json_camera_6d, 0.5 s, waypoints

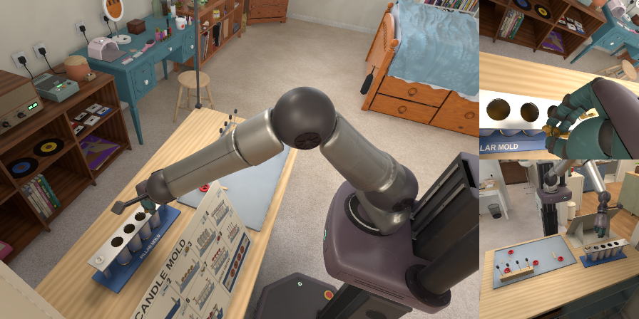R -264 146 831, -7 71 70, -59 -60 55, 7, tips 15 36 125, 24 58 126, 6 59 125, -10 43 56, -22 41 51. Base. Camera 891, 8 -71 -70
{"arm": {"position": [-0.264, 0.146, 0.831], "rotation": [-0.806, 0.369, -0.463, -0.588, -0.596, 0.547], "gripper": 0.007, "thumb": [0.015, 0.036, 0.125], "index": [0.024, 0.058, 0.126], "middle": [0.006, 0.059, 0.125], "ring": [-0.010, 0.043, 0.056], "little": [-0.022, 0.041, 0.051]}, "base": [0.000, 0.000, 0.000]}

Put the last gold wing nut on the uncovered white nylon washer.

{"arm": {"position": [-0.357, 0.226, 0.756], "rotation": [-0.684, 0.469, -0.558, -0.725, -0.519, 0.453], "gripper": 0.000, "thumb": [0.015, 0.046, 0.122], "index": [0.023, 0.052, 0.124], "middle": [0.006, 0.054, 0.123], "ring": [-0.011, 0.042, 0.056], "little": [-0.021, 0.040, 0.052]}, "base": [0.000, 0.000, 0.000]}
